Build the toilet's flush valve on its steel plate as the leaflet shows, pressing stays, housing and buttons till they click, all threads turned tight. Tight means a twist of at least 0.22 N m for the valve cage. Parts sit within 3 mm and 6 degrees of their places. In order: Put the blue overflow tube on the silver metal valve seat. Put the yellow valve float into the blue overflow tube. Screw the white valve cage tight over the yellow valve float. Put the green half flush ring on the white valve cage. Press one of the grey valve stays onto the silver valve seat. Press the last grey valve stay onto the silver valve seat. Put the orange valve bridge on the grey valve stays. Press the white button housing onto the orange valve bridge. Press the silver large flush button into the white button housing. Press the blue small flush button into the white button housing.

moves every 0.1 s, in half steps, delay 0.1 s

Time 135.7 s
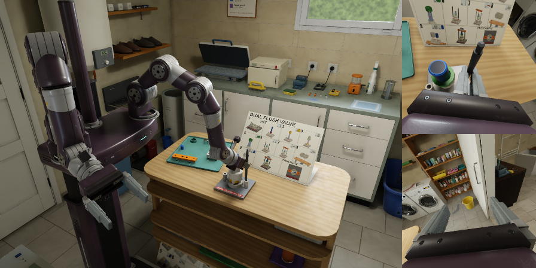C527 R456620381573531439434510426094e403537436 L552692540560562550565499424010e497591519

L498484504
L501480503
hold
hold
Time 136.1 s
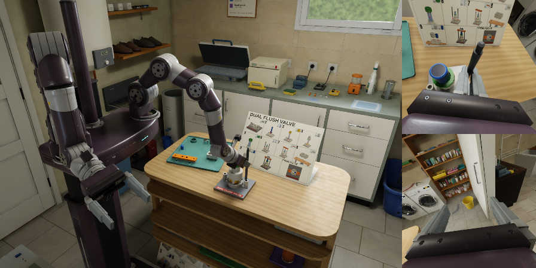C527 R457620381573531439434510426094e403537437 L553690540559564549564499423010e497588520

hold
L497506501
L499514502
L499518502
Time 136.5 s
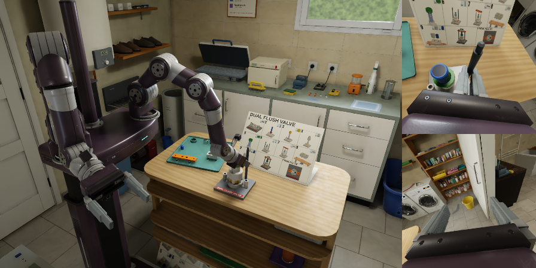C527 R457620381573531439434510426094e403536437 L552691540559564549565499424010e497589520

L497516501
L496512500
hold
hold
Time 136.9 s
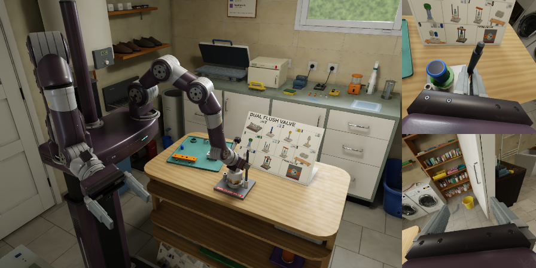C527 R457620381573531439434510426094e403536437 L553694540560563549564498424010e497592519

hold
L497514501
L497530501
L500532504
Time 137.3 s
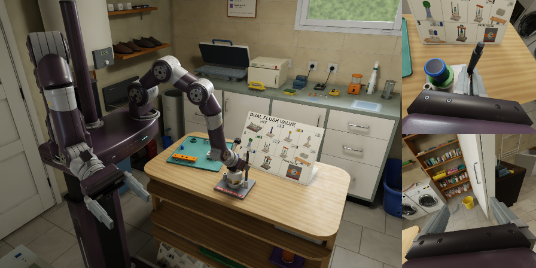C527 R457620381573531439434510426094e403536437 L553697540560564549565498424010e498595519

L502524505
L499524506
hold
hold
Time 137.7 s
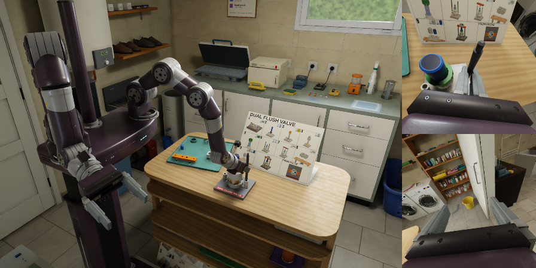C527 R456620381573531439434510426094e403537436 L553698540560562550565498424010e498597519

hold
L499524506
L501526507
hold
hold
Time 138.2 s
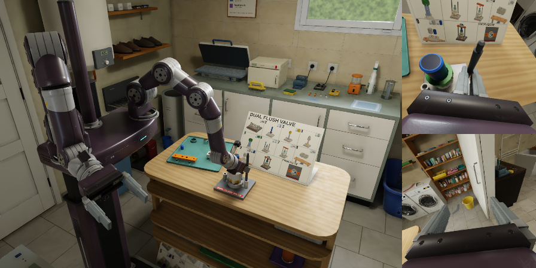C527 R456620381573531439434510426094e403537437 L553698540561562550565498424010e498597519

hold
L498516504
L496508503
L495500502
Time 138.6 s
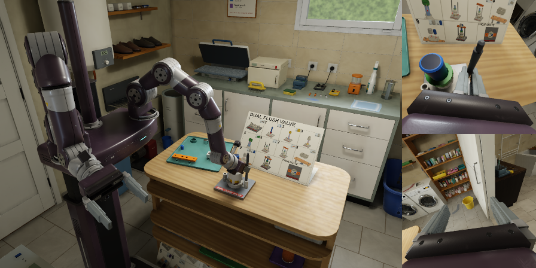C527 R456620381573531439434510426094e403537437 L553698540560562550564499424010e498597519

L493494501
L494492499
hold
hold
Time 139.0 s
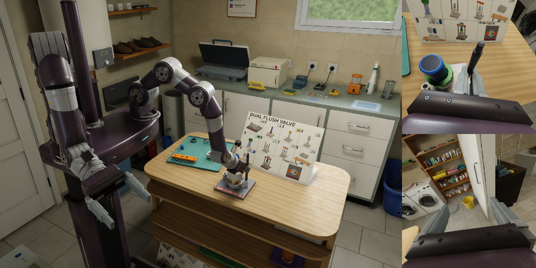C527 R457620381573531439434510426094e403536437 L553698540559564549564499423010e498595519

hold
L494492499499500502512
hold
hold
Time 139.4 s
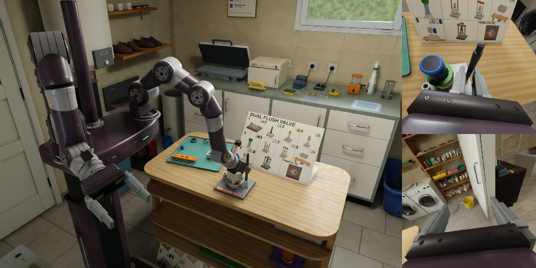C527 R457619381573531439434510426094e403536437 L552697540559564549564499423022e498594519

hold
hold
hold
L499500502
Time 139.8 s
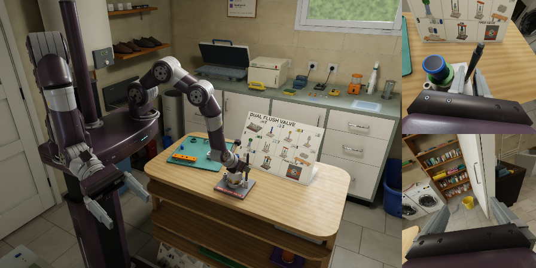C527 R457620381573531439434510426094e403536437 L552697540559564549564499423022e498594519

hold
hold
L480478486
L465456472
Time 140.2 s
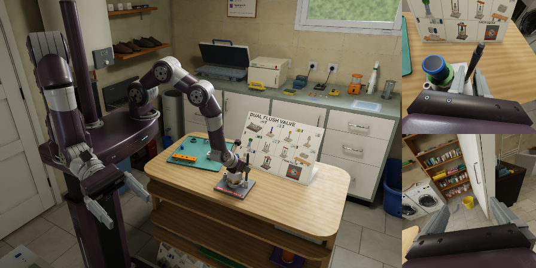C527 R457620381573531439434510426094e403536437 L551696539559565549564499423022e497593518

L465430472
L475412483
L487400500
L491400518496496498514
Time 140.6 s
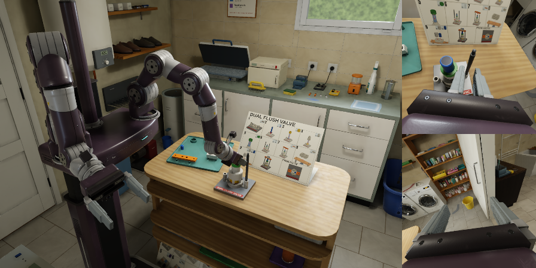C527 R457620381573531439434510426094e403536437 L545679535559565548564499423022e491577517

L489430532482476496500
L482466540466452492500
L480490546454436489500
L477502547450432484500
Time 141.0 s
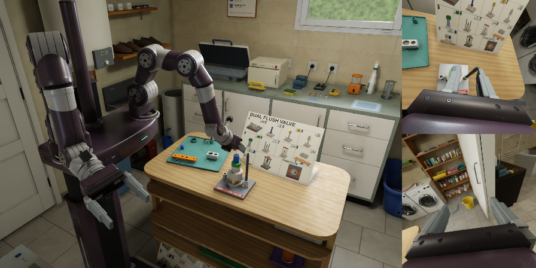C527 R457620381573531439434510426094e403537437 L542670542549572548582480446036e488565524

L475510550452428485500
L472514553453426486500
L471514555455424487500
L471516555459422489500
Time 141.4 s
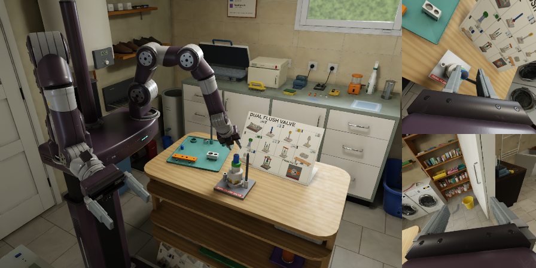C527 R457620381573531439434510426094e403537437 L537673553533584543592462505036e488562534

L474516552462422490500
L474516552464422491500
L473516551466420492500
L471516550470418494500
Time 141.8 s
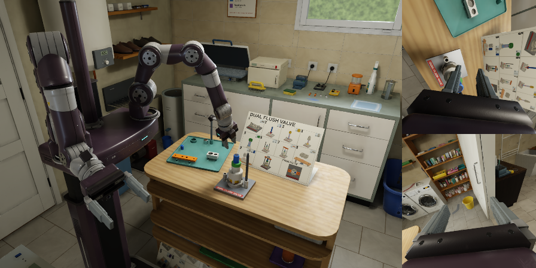C527 R457620381573531439434510426094e403537437 L533676563519592534574464557036e490561542

L473514551471416495500
L473514549473416496500
L474514548477418497500
L474514548476416499500
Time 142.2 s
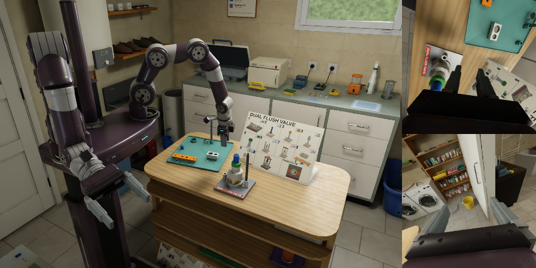C527 R457620381573531439434510426094e403537437 L528680575504598519518480596036e495561557

L477512547479416498500
L477512547481416497500
L477514547482414496500
L481512548483414494500
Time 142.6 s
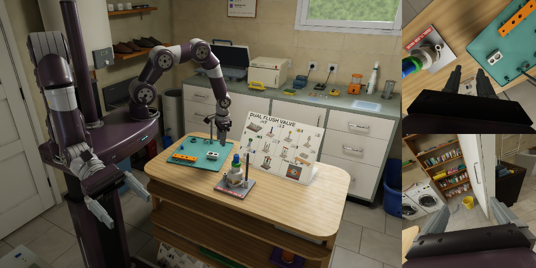C527 R457620381573531439434510426094e403537437 L523683585498600504457496590036e495564570

L482512549485416490500
L483512552486414488500
L483512552486414487500
L484512550488416483500
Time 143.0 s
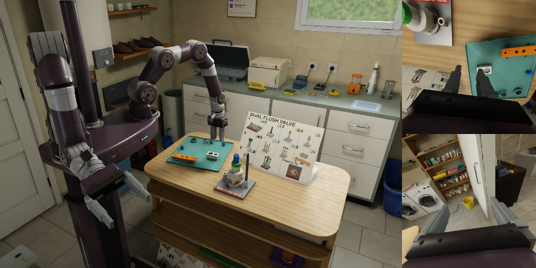C527 R457620381573531439434510426094e403537437 L520686596507600493413509548036e490567582

L486512551489416481500
L487510554487416480500
L487510554486416480500
L488510556484416479500
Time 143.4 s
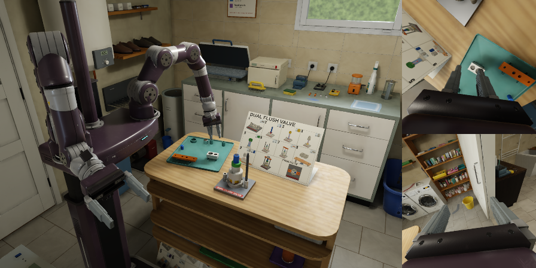C527 R457620381573531439434510426094e403537437 L518688606523597493403522495036e484570588

L487510558484418479500
L488510561482416478500
L486510560483418476500
L486510560483418476500
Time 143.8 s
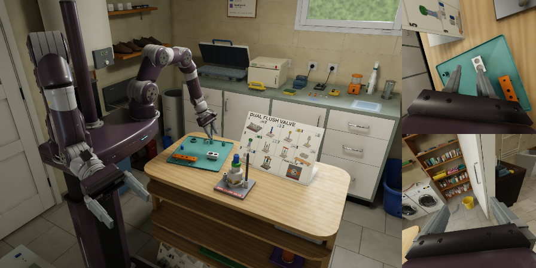C527 R457619381573531439434510426094e403536437 L515691619540592499428531438036e474576594

L484510564484418474500
L483510565484418474500
L483510565485418472500e473534505
L483508567484418470500
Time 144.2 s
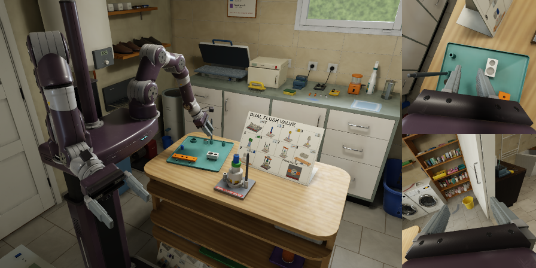C527 R457620381573531439434510426094e403537437 L511694634553583518489528405036e465585596

L483508567485420466500
L481510566485424463500
L482510560486432464500
L485506553487442467500
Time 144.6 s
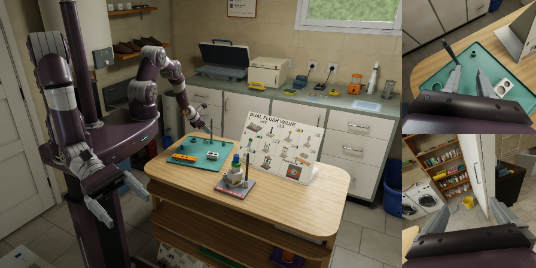C527 R457619381573531439434510426094e403537437 L507697648557572539546511412036e461593598

L490502538492460476500
L495500520496476485500
L499498506
L500498500501496498500
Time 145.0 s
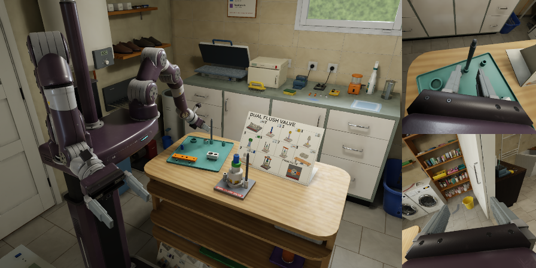C527 R457619381573531439434510426094e403537437 L506697654557567547564500423036e460597598

hold
hold
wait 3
L500498496
hold
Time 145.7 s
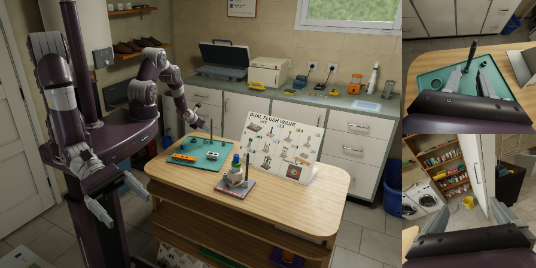C527 R457619381573531439434510426094e403537437 L506697654557567548564501423036e460597598

hold
hold
L513514511
L525528521
L530536526
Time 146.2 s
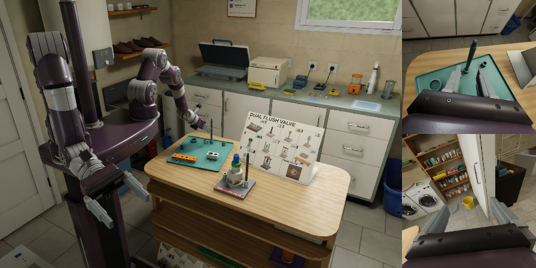C527 R456620381573531439434510426094e403537437 L509700656557567548564500423036e462601599

L529532523
L522526518
L514516512
L506506505
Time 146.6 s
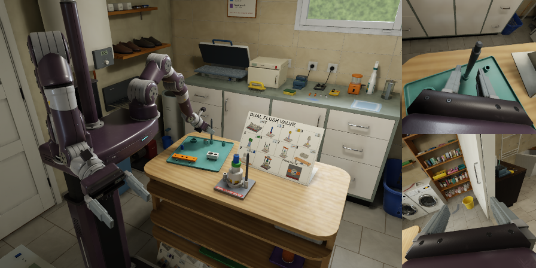C527 R457619381573531439434510426094e403537437 L514706660557567548564500423036e465608601

L502500501
hold
L500498500500502500464
hold
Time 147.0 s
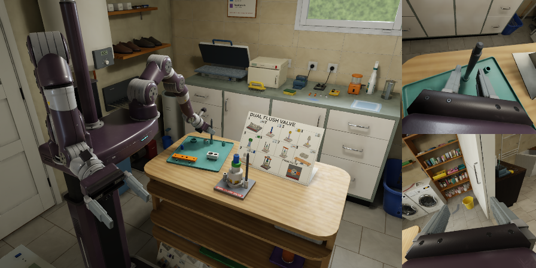C527 R457619381573531439434510426094e403537437 L514707661557567547564500423019e465609601

hold
hold
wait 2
L499466497
L499436497
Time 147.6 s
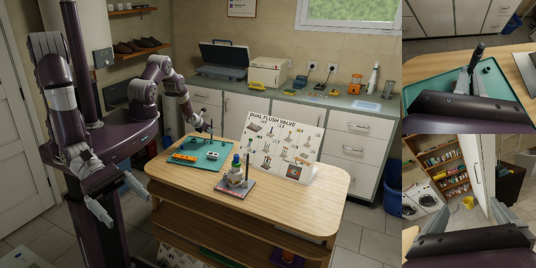C527 R457619381573531439434510426094e403537437 L514706661557567547563500423010e465609601

L499422497
L501428494
L504440478498506499500
L509456451496516500500
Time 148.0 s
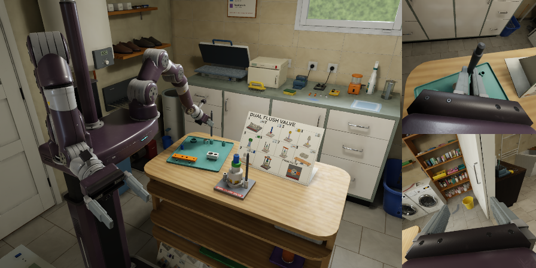C527 R457620381573531439434510426094e403537437 L514691660557567547563501423010e464596600

L514476422497524501500
L518492400496532503500
L519498389497536501500
L519500384497538501500
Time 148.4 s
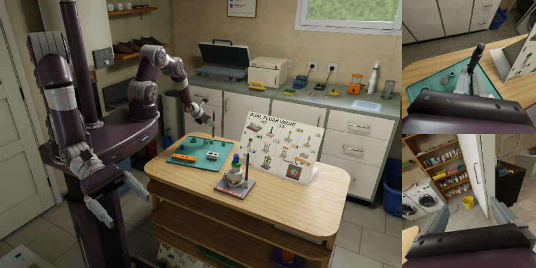C527 R457619381573531439434510426094e403537437 L517687643564569535548500412010e464587595

L517500384497540501500
L517500384497542501500
L517500384498542499500
L516500385498542499500
